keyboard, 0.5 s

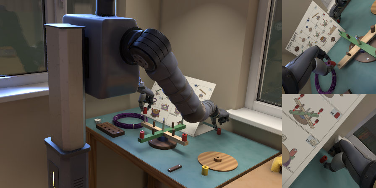R 433 606 1527, 24 93 27, 61 -36 70, 20, tips 15 23 124, 15 71 125, 6 43 74, -10 40 66, -21 39 59. L 41 515 1496, -7 99 13, -87 0 -50, 7, tips 16 -31 124, 16 -62 125, 6 -45 63, -10 -43 56, -22 -42 51. Base. Camera 658, 1 28 96, 100 -4 0

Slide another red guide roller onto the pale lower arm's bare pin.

R> d6 f22 w6 x1 L> d1 f17 w1 x7
